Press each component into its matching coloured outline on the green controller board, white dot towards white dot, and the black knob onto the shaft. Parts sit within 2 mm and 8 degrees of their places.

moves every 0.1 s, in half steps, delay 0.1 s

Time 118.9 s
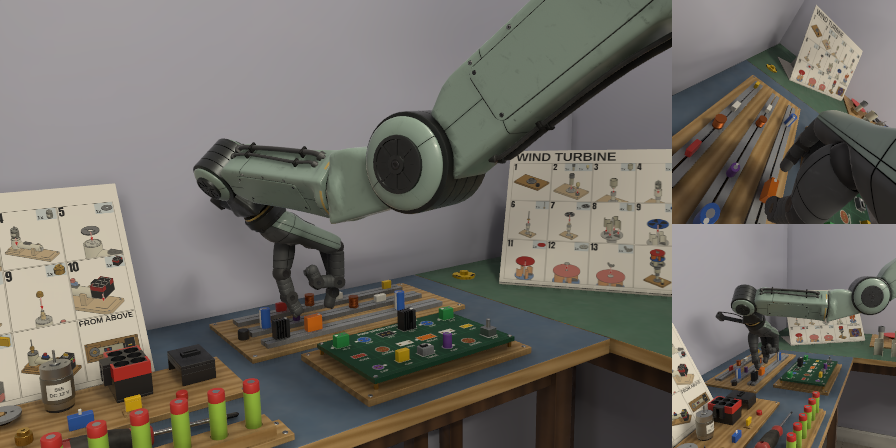C510 R492571481504600502589495546022t519528648i520585650m508553589r487548580e528511404

R500522500t500504500i500494500
R500516500
R498508502t500504500i500494500
Rt500503500i501494500
R500500500t500503500i501494500
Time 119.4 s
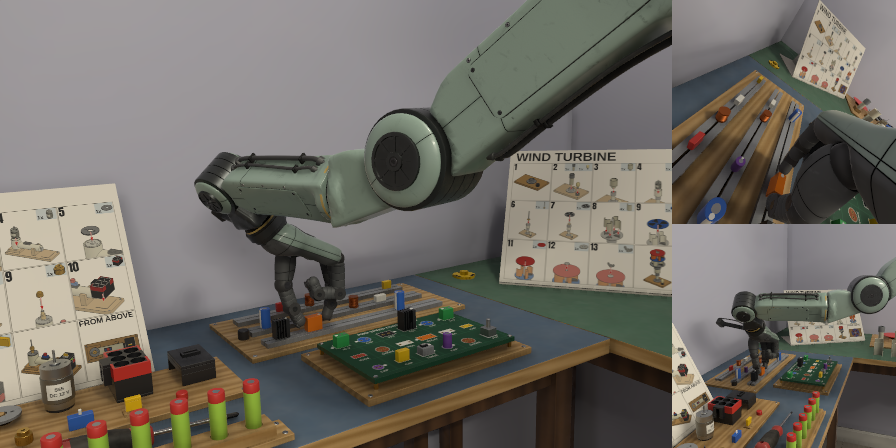C510 R492576481504600502589495546015t519532648i520580651m508553589r487548580e527510404

Rt500503500
Ri500495498r500500499
Rt501508498i501491497m500500497r500500497
Rt501512497i502487496m500500496r500500496
Rr500500496
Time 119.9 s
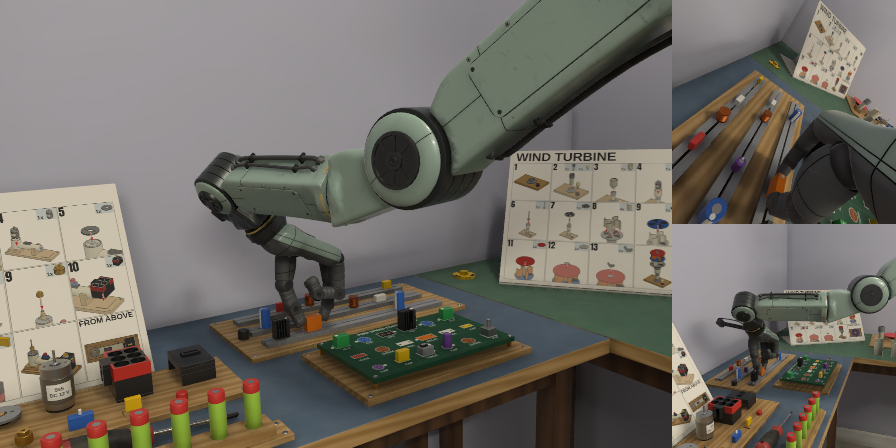C510 R492576481504600502589495546012t519533649i521575650m508553588r487548578e527510404

R500498500t501513497i502487497m500500496r500500496
R500488500m500500496r500500497e500490500
R500472500i502487496m500500496r500500497e500474500
R500458500m500500496r500501497e500462500
R500452500e500458498
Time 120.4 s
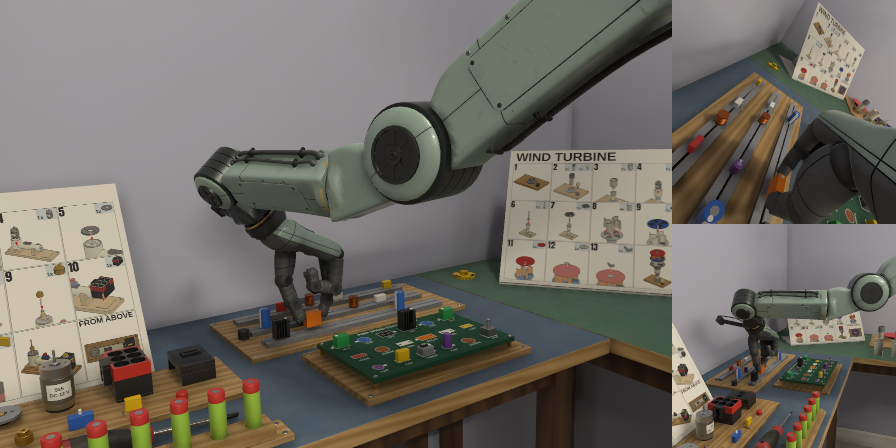C510 R492573481504600502589495546011t519533649i521574650m508553582r487548572e527507404

R500454500m500500497r500501497e500458500
R500464500m500501497e500458500
R500478500e498466500
Rm500501498r500502499
hold
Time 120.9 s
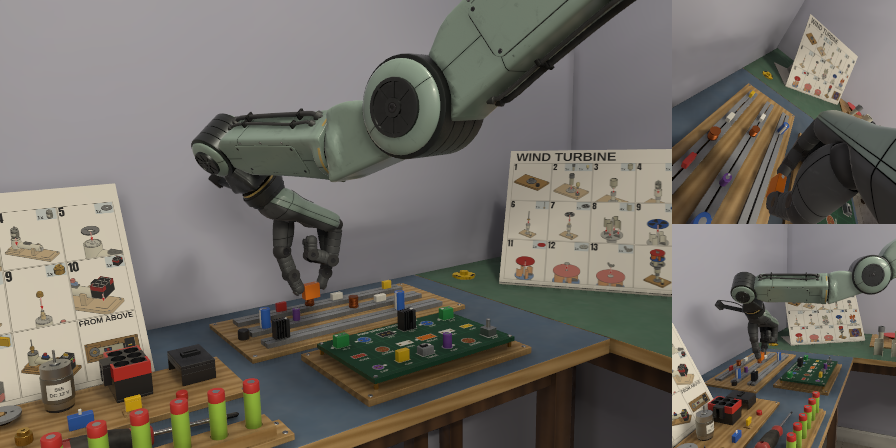C510 R492562481504600502589495546011t519533649i521574650m509554577r487550569e527496404

R500500500
hold
hold
R506494496502496500500
R514492493502488500500
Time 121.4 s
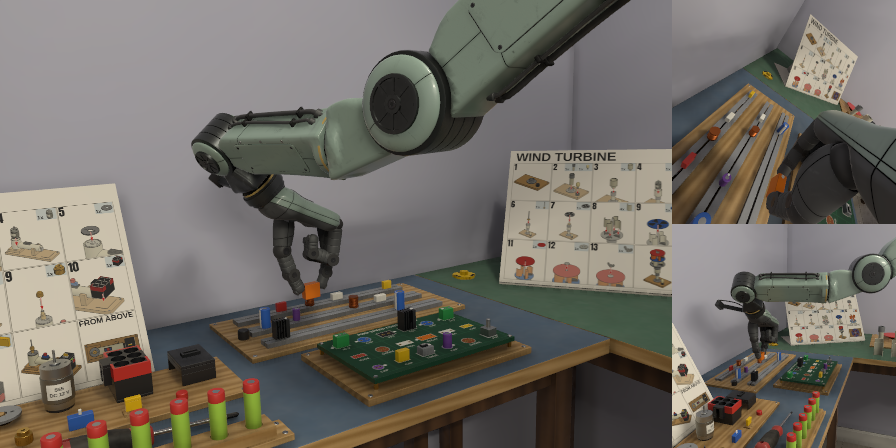C510 R492562481504600503588495546012t519533649i521574650m509554576r487551568e527496404

R519494491500478500500
R521494491500468500500
R523498489500460500500
R525500489500454500500
R525498489500450500500
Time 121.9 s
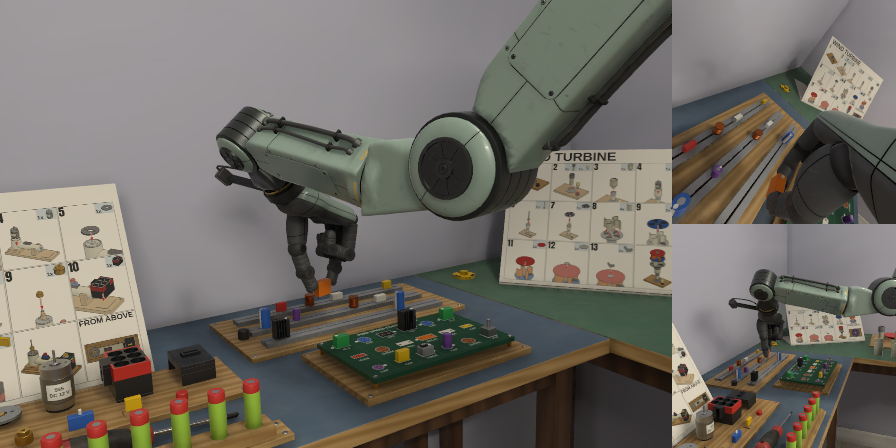C510 R498561479503600504572495569012t519533649i521574650m509554576r487551568e538511395

R525498489500448500500
R525500489500446500500
R525500489502448500500
R525500489502448500500
R525500489500448500500
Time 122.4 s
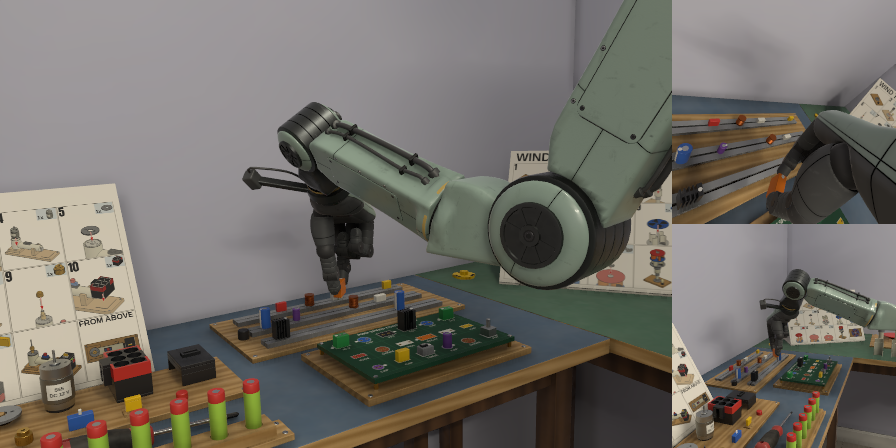C510 R503560476501600505534495594012t519533649i521574650m509554576r487551568e555525383

R523500489500448500500
R523502489500448500500
R523502491500446500500
R523502491500446502500
R523502491500448502500
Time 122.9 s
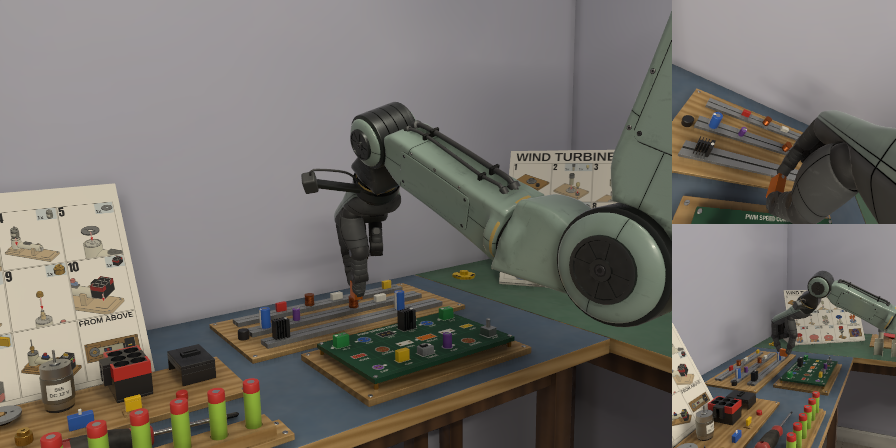C510 R510561473499600505479495598012t519533649i521574650m509554576r487551568e568531376

R523502489500448500500
R523502491500448500500
R525504491498448500500
R525504491498448500500t502513497i502489497
R523502491500446500500
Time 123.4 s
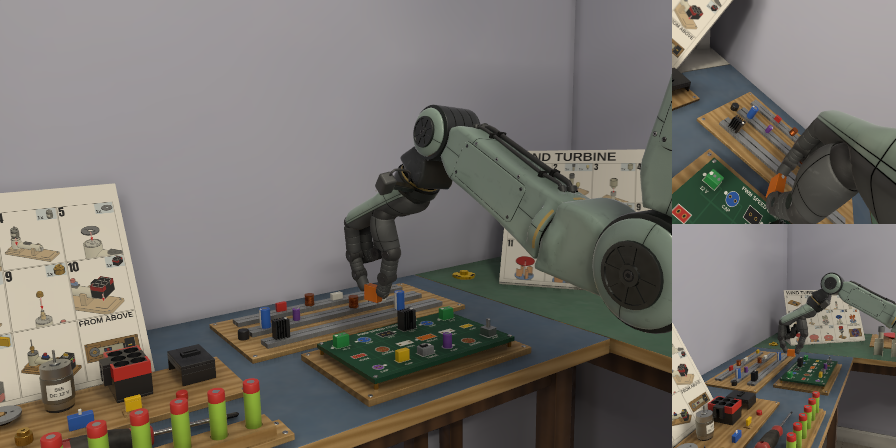C510 R516561471497600504438495578012t519533649i521574650m509554576r487551568e576533374

R523502491500446500500
R523504491498446500500
R523506489498448500500
R523506491498448500500
R523506491498448500500
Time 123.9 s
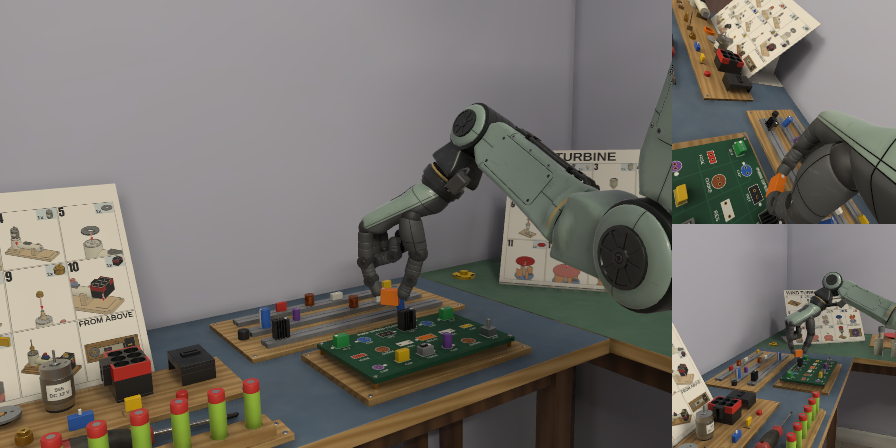C510 R523562467495600502406495534012t520534649i521574650m509554576r487551568e578531381

R523504491498446500500
R525506489498446500500
R525508489498448498500
R525510489500450498500
R525512491500450500500
